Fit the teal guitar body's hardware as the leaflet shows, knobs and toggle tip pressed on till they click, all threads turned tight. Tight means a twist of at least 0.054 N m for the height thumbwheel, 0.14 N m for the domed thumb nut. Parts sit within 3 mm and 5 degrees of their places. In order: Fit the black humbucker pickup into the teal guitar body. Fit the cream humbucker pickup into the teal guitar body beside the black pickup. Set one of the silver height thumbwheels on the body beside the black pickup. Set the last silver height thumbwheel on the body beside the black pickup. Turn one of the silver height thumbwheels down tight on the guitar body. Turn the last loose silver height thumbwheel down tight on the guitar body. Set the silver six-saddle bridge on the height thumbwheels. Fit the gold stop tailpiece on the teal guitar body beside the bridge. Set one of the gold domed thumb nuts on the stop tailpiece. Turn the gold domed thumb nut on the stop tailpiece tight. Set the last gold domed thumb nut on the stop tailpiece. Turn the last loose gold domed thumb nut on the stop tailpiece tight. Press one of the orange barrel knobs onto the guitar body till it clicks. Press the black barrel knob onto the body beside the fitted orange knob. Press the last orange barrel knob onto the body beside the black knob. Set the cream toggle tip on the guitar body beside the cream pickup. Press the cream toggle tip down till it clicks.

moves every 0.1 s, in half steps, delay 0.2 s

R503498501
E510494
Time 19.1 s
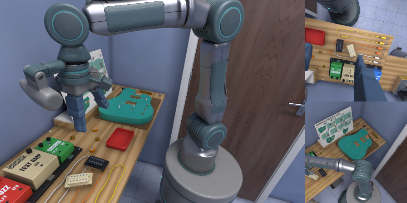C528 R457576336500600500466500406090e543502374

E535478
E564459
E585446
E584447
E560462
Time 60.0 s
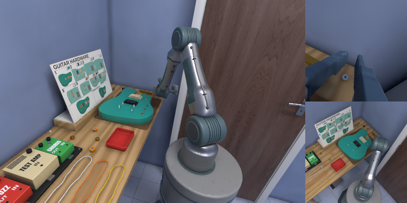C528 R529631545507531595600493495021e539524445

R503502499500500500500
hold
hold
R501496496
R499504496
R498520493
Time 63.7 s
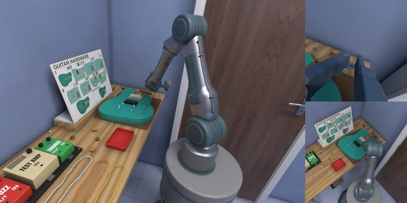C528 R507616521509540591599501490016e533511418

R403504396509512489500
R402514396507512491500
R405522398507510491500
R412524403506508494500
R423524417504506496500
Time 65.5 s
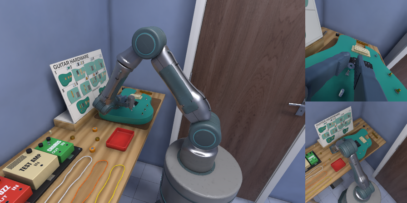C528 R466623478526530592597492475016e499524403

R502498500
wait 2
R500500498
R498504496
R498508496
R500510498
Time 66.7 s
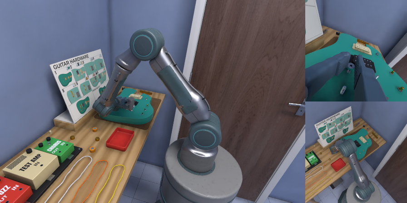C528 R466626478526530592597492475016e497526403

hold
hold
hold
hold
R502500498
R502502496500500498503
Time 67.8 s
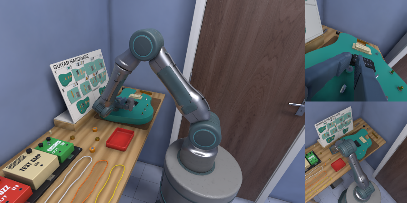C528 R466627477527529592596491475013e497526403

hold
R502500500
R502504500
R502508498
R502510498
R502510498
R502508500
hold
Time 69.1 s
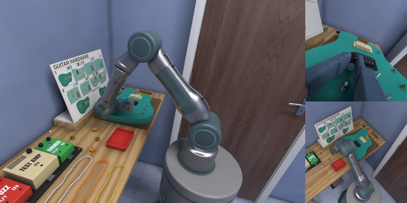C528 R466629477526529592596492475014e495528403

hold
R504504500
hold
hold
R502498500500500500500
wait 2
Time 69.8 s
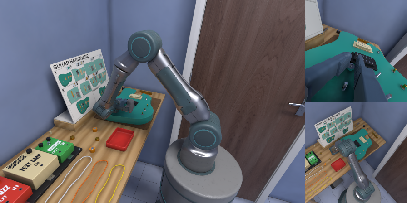C528 R466629477526529592596492475013e495528404

hold
R502498500500500500500
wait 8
R502498500500500500510
hold
hold
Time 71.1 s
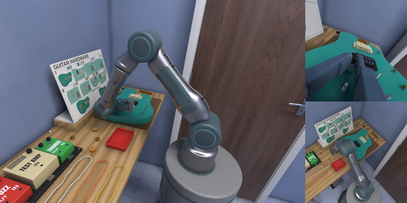C528 R465629478526529592596492475011e495528403

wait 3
R502486498498500500500
R502476498
R502468498500500500500
R502470498
R502478500
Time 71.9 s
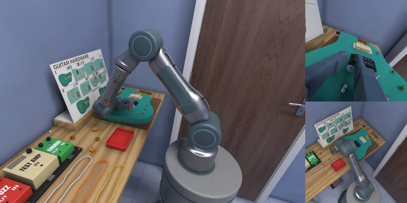C528 R465627477526530592596492475021e497526403

hold
hold
hold
R502498498
R502498498497502508479
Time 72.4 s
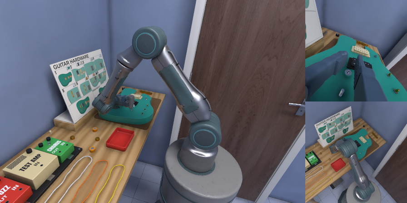C528 R465623478526529592596492475021e499524402

R502496500492504521500
R504494504485508542500
R506492509478514559500
R505494511472520573500
R504492515467528580500
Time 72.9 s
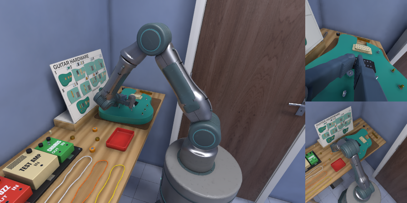C528 R466622478523540588595509471000e503521402

R502492518463536583500
R501492523462542581500
R500494528463548578500
R501494536461552574500
R500492545462558569500
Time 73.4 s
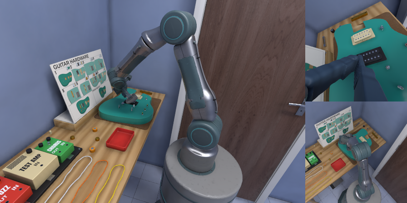C528 R466621483507574566559551437000e523510404

R500494554464564565500
R499496563465568559500
R500498570467572554500
R499498576467574552500
R498500580469576549500
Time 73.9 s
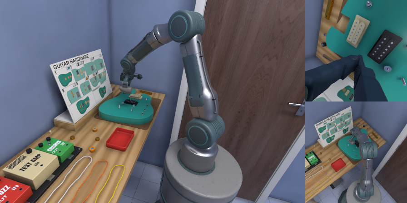C528 R466620499487591540477536410000e531510415

R498502584470578547500
R498506583471580543500
R498510582470580543500
R498514582471578544500
R500518583469578545500
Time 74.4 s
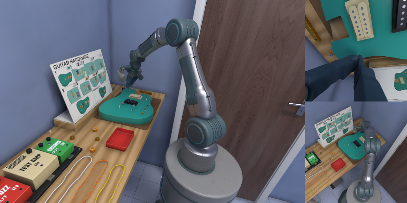C528 R465622518475592529421498439000e530516428

R498520582468576545500
R498524580465576545500
R498526578462574545500
R499528572463568543500
R500526566466560540500
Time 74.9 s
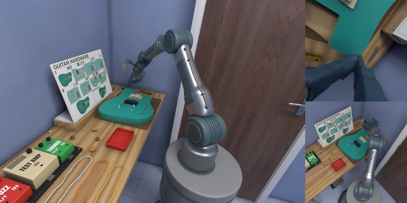C528 R465629541457587524413452515000e531530448

R498520549471546533500
R499514536478534523500
R500510521487520514500
R501512506
R502510499
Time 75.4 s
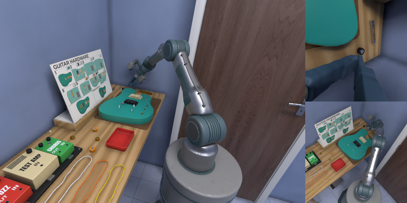C528 R464634554445580523440443556000e532539458

hold
R501498497500500500500
hold
hold
hold
hold
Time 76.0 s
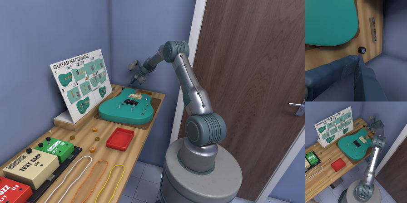C528 R464636554445580523442443558000e532541459

hold
R501494494
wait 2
R501498497
hold
R501498497500500500527
hold
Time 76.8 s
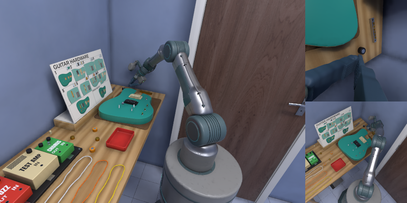C528 R464636554445580523442443558000e532541459

hold
hold
hold
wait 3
R501508497501500502473
R501520497
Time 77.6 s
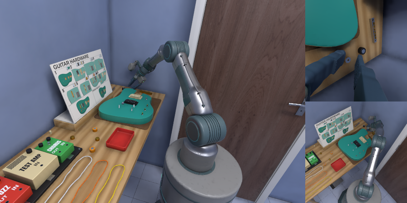C528 R464636554445580523442443558027e532541459

R501530497
R501530497
R501530497
R501528497
R501514497
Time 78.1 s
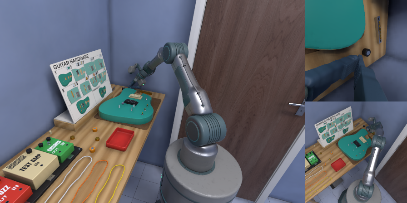C528 R464643554444580523442442557000e532543460

hold
hold
R506502491
R513502487
R522502478
R530502473
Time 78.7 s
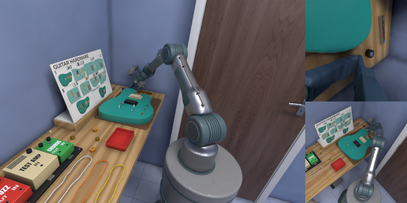C528 R464645554444579524442442557000e531545461

R537504468
R540504466
R540504466
R538504467
R536504471
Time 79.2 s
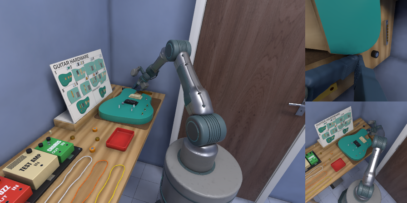C528 R472645547444579524442441557000e536538457

R534504475499502498500
R530504480
R527504482499504498500
R523504484497504499500
R521504485497506499500
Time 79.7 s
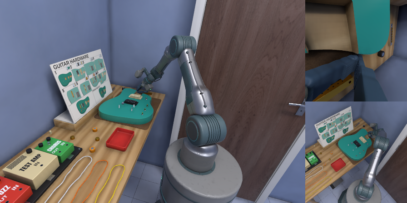C528 R479645542444579525443441557000e539533455

R520504486499506498500
R521504488499508498500
R519504489499508498500
R520504490497508500500
R521506488497510500500
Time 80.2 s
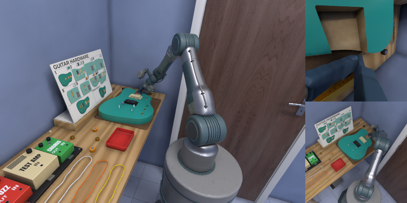C528 R483645540445579528445441560000e541531453

R524506489499512498500
R528506487499512498500
R531504487499514498500
R532506488497516500500
R532506487497516500500
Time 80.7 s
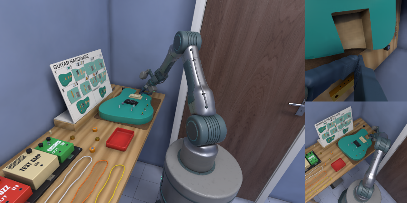C528 R488645538448579532451441564000e542528450

R530506487499514499500
R528506488499512499500
R524506489497510497500
R524506492497510497500
R522506493498508499500
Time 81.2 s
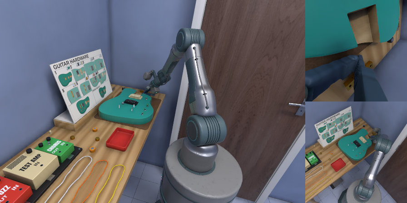C528 R495645536451579538459441569000e544525447

R522506492497508500500
R523506491
R526506490498506499500
R530506491498506499500
R533506490
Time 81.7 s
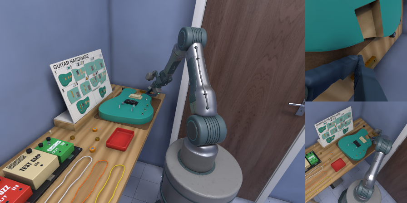C528 R499645535454579541463441572000e546523446

R533506493
R530506493498502499500
R531506496
R532506497498504499500
R531506498
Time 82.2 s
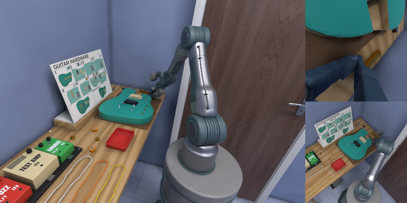C528 R506645534455579542465441573000e549522445

R528506498498504499500
R523506499498506499500
R523506499498508499500
R523506502498508499500
R524506504498508499500
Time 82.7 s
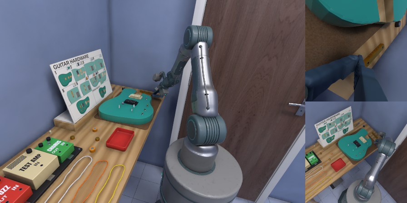C528 R512645534456579543467441574000e552521445

R524506504498508499500
R523506505498510499500
R523506505498510499500
R525506506498510499500
R524506507498508499500
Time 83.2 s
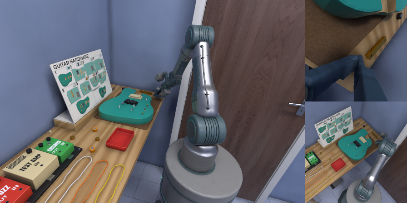C528 R518645536460579546473441576000e553521444

R521506507498508499500
R519506506498508499500
R516506504
R511506501500504500500
hold
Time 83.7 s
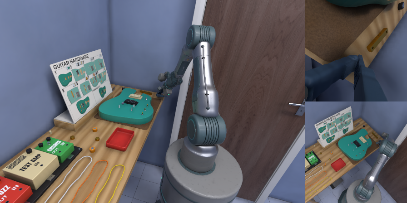C528 R522645537462579548477442578000e554521444

hold
R503506499
hold
R503494499498500499522
R503476499
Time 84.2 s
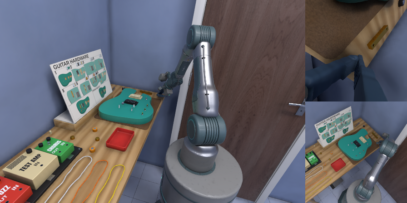C528 R523645538463579549478441578000e555521445

R501462498501494494500
R499458493505482485500
R497468492506468474500
R498478492509454464500
R498484492513442454500
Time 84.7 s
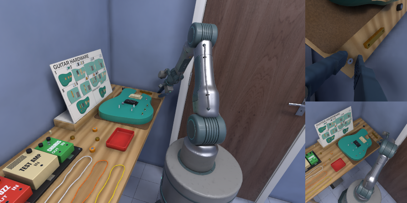C528 R523639538465581547468442575022e555518441

R499488492515434448500
R500492492516428446500
R502496493512426446500
R502498492513424445500
R502496495514424446500
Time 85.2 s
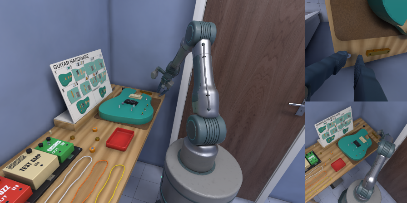C528 R522636536476588541415461536022e552517438

R503496495515424447500
R506494497515424444500
R508494499514424445500
R508492502516426444500
R510494502516428444500
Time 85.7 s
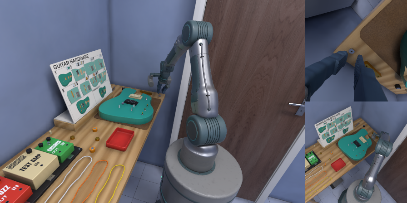C528 R522635536494591542408510463022e547517437

R508492503518428443500
R510492504518428441500
R509492505517430439500
R511492507517432439500
R509490507519434437500
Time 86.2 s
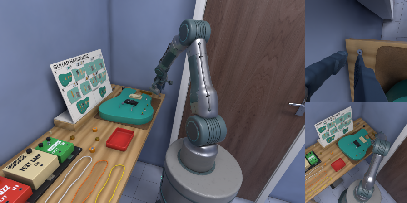C528 R524634537507583555463553424022e544516435

R510490505519434438500
R509490505519436438500
R508492505520440434500
R508492506520442433500
R505494505521446430500
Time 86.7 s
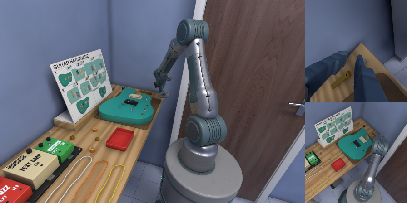C528 R526634538512570571532565431022e542516434

R510494502520450429500
R508494502521454429500
R510492502521456426500
R509494501520462430500
R507494501520470437500
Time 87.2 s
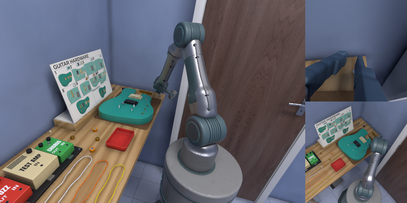C528 R528633540511548587588535469022e540519438

R506496500516478450500
R504496500513486463500
R504498499509492478500
R502506496505496490500
R503510497
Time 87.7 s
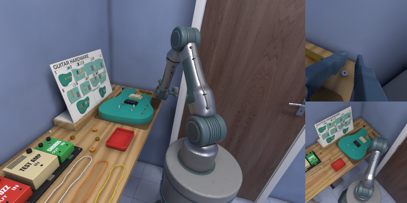C528 R529632540509531595599493493022e538524444

hold
hold
hold
R496512501
R492528506
R492540506
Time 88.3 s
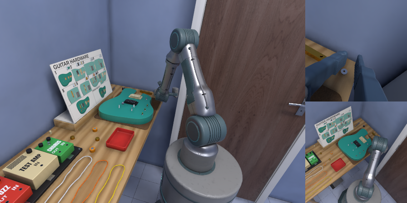C528 R529634540509530595599491494022e537526447

R496536505502500501500
R498530499
R501520498
R501508498
R501506498500500500500
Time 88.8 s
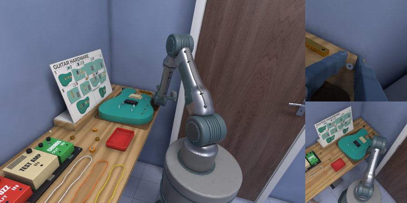C528 R528643542509530595599492493022e534533452

hold
hold
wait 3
R501506498501500498491
hold
hold
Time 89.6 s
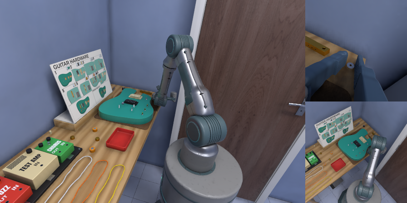C528 R528643542508530595600493494021e534533453

hold
R505504497502500499495
hold
hold
R503482495501500498500
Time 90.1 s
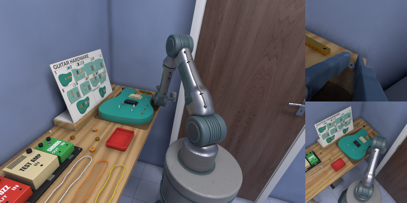C528 R527643542508530595600493494015e534533453

R504456486498500501500
R496428463488498511500
R485416434476496520500
R467418404468496524500
R451430386470498522500
R431450382481500512500
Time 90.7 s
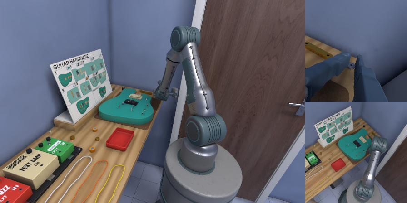C528 R526632536504538592600499496015e539520440

R418464384495504503500
R408476386505506495500
R407482384512504491500
R407490382516502488500
R413498383518502486500
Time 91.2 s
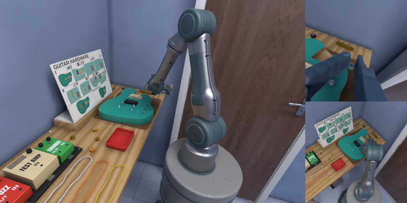C528 R509620508502548587600507494015e539507412

R418506390518502487500
R428510402515500486500
R446512423511500489500
R463512445508500492500
R481514472
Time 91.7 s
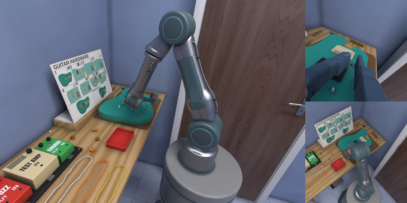C528 R488620480508535593600497492015e520511402

R491514491502500498500
hold
hold
R502498498
hold
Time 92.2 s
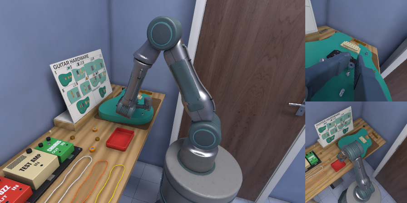C528 R483623473510531595599493492015e511515400

hold
hold
R502498500
R502500502
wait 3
R502498498
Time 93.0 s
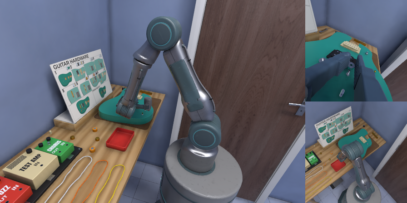C528 R483623474510531595599493492015e511515400

R503502496
R505506495
R503508494
R503508496
R502508498
R502508498
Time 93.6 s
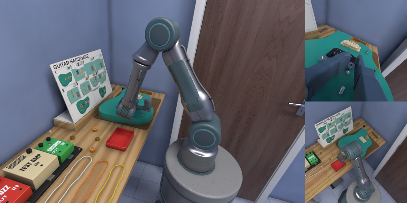C528 R483625473510531595599493492015e510516400

hold
R500502498
R502502498
R502506498
R502508498
